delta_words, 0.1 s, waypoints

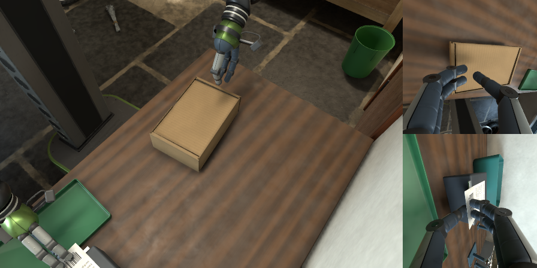R -290 663 91, 69 47 -55, 37 -88 -29, 0, tips 0 -9 146, 12 8 147, -12 8 148. L 58 593 535, -11 95 -30, -51 -31 -80, 10, tips 0 14 145, 12 -13 147, -12 -12 146. Base. Camera 745, 0 86 52, 100 -1 0

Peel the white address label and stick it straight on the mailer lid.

R down 1 close 1t500504498i500499499m500496498 L right 0 open 1t500500500i500500500m500500500 B500500501
